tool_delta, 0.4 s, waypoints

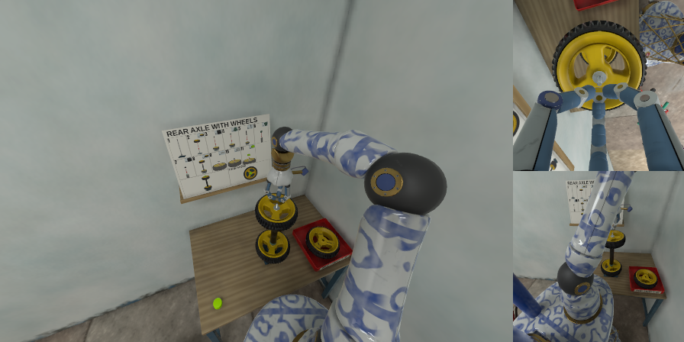R 83 522 486, 0 100 0, -36 0 -93, 12, tips 0 -13 146, 13 7 146, -12 7 146. Base. Camera 1572, 0 63 78, 100 0 0

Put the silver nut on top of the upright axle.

R500500519500500501488t500510495i488493494m511494494 B500500500
